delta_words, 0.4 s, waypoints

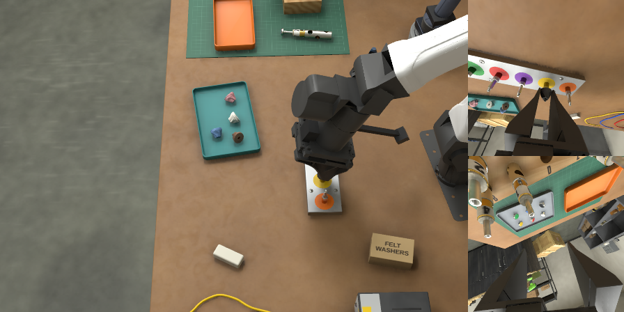R 19 969 1264, -69 71 -16, -3 -24 -97, 75. L 130 1059 687, -39 92 -3, 5 -1 -100, 21. Camera 1901, -3 83 56, 100 3 0

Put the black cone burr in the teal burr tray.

L right 1 up 40 tipaway 0 close 10
